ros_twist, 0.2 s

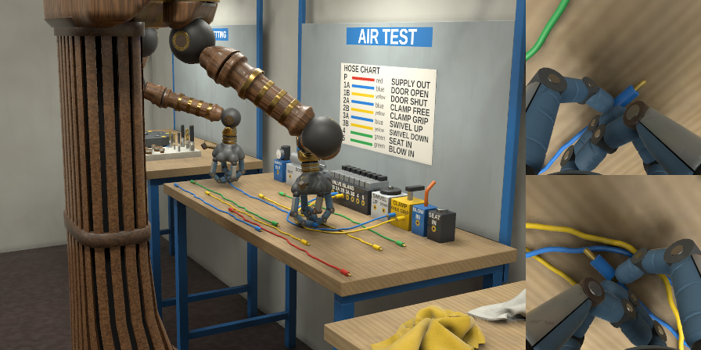R 517 -190 3, -1 -17 -99, 3 98 -17, 0, tips 0 35 115, 17 0 159, 0 -6 139, -8 0 156. L 519 507 11, 1 18 -98, 0 98 18, 0, tips 0 -35 115, 12 -1 157, 0 7 139, -11 -1 157. Base. Camera -643 -2087 628, 45 87 -20, 89 -46 0

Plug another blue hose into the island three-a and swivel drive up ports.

right_twist: {linear: {x: 0.000, y: 0.003, z: 0.050}, angular: {x: 0.00, y: 0.00, z: 0.00}}
right_gripper: {position: 0.000}
right_thumb: {thumb_x: 0.000, thumb_y: -0.006, thumb_z: -0.013}
right_index: {index_x: 0.000, index_y: 0.000, index_z: 0.000}
right_middle: {middle_x: 0.000, middle_y: 0.000, middle_z: 0.000}
right_ring: {ring_x: 0.000, ring_y: 0.000, ring_z: 0.000}
left_twist: {linear: {x: -0.003, y: -0.003, z: 0.081}, angular: {x: 0.00, y: 0.00, z: 0.00}}
left_gripper: {position: 0.000}
left_thumb: {thumb_x: 0.000, thumb_y: 0.000, thumb_z: 0.000}
left_index: {index_x: 0.000, index_y: 0.000, index_z: 0.000}
left_middle: {middle_x: 0.000, middle_y: 0.000, middle_z: 0.000}
left_ring: {ring_x: 0.000, ring_y: 0.000, ring_z: 0.000}
cmd_vel: {linear: {x: 0.000, y: 0.000}, angular: {z: 0.00}}
